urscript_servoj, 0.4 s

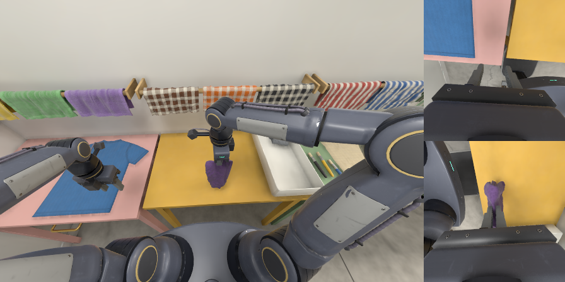R joints -18 18 24 105 -23 75 -39, 346 -47 237, -1 -1 -100, 100 1 -1, 7. L joints -1 -7 -21 120 -25 62 -8, 290 360 172, -1 1 -100, 0 -100 -1, 48. Torso joints 480. Base. Head -3 49. Camera 50 -3 691, 66 -3 -75, -5 -100 0
servoj([-0.3158, 0.3132, 0.4261, 1.8255, -0.3993, 1.3063, -0.6761]) # right
rq_move(240) # right
servoj([-0.0229, -0.1196, -0.3653, 2.1027, -0.4345, 1.0736, -0.1460]) # left
rq_move(143) # left
set_torso([0.480])
set_base([0.000, 0.000, 0.0000])
set_head([-0.0519, 0.8494])

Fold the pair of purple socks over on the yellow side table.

servoj([-0.3034, 0.3434, 0.4128, 1.8405, -0.4228, 1.2499, -0.6780]) # right
rq_move(242) # right
set_base([0.000, 0.000, -0.0001])
set_head([-0.0545, 0.8494])
